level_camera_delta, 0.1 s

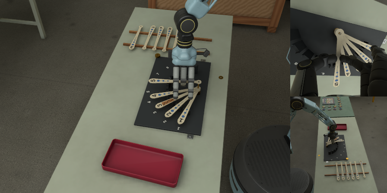R 131 936 1010, 0 99 -14, -8 -14 -99, 5, tips 0 -16 158, 30 103 173, 0 12 161, -30 107 171. Camera 1008, -2 71 70, 100 4 0

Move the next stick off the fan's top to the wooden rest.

R500499500500500500495t500504498i500495502m500493496r500497502
